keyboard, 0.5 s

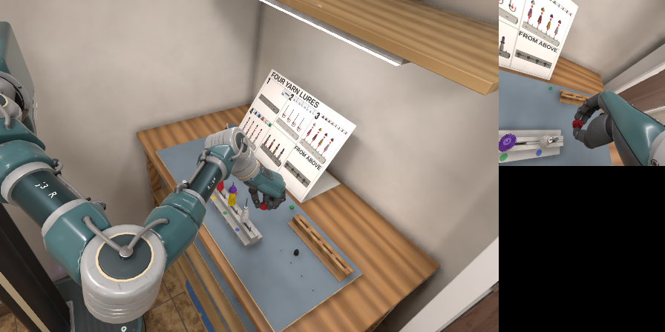R 94 589 532, 0 100 0, 99 0 12, 12, tips 14 32 125, 24 60 125, 7 60 125, -10 41 61, -22 40 55. Camera 750, 6 66 75, 100 -10 0

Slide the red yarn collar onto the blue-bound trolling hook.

> a38 r12 w21 q10 x12
